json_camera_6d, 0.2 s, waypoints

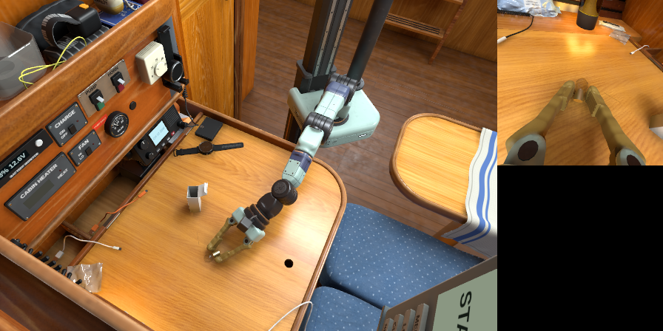R -78 216 800, -74 67 7, -57 -69 45, 20. Camera 1562, 4 -57 -82
{"arm": {"position": [-0.078, 0.216, 0.800], "rotation": [-0.352, -0.290, -0.890, -0.573, -0.685, 0.449], "gripper": 0.020}}

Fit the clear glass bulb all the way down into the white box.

{"arm": {"position": [-0.076, 0.215, 0.801], "rotation": [-0.356, -0.297, -0.886, -0.556, -0.695, 0.456], "gripper": 0.020}}
